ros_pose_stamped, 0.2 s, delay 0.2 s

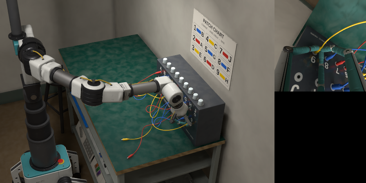R 704 -533 121, 39 19 -90, -19 97 12, 4, tips 0 -10 196, 3 7 197, -5 7 198. Base. Camera -79 -1931 1489, 28 76 -59, 94 -35 0
pose: {position: {x: 0.7043, y: -0.5329, z: 0.1208}, orientation: {x: -0.081, y: 0.971, z: 0.081, w: 0.209}}
gripper: {position: 0.0041}
thumb: {thumb_x: 0.0000, thumb_y: -0.0096, thumb_z: 0.1965}
index: {index_x: 0.0028, index_y: 0.0067, index_z: 0.1971}
middle: {middle_x: -0.0050, middle_y: 0.0069, middle_z: 0.1983}
base: {forward: 0.0000, left: 0.0000, turn_left: 0.000}

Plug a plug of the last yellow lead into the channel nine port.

pose: {position: {x: 0.7147, y: -0.5317, z: 0.1230}, orientation: {x: -0.068, y: 0.962, z: 0.149, w: 0.218}}
gripper: {position: 0.0306}
thumb: {thumb_x: 0.0000, thumb_y: 0.0130, thumb_z: 0.1872}
index: {index_x: -0.0244, index_y: -0.0125, index_z: 0.1810}
middle: {middle_x: 0.0210, middle_y: -0.0138, middle_z: 0.1825}
base: {forward: -0.0001, left: 0.0000, turn_left: 0.000}
